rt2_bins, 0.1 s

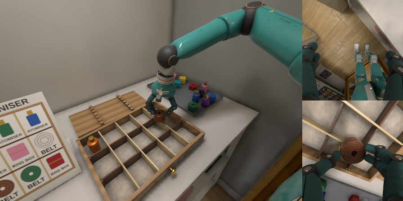R 384 -415 947, 9 0 -100, 99 -8 9, 44, tips 0 -30 145, 12 30 146, -12 31 147. L 465 201 1059, 1 0 -100, 0 -100 0, 126, tips 0 75 145, 12 -74 147, -12 -74 147. Base. Camera 339 27 1323, 15 -80 -58, -98 -17 -2

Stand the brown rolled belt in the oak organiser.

0 125 147 128 128 128 125 197 128 128 128 128 128 128 128 128 128 128 128 128 128 128 128 0 128 128 128 128 128 128 128 128 128 128 128 128
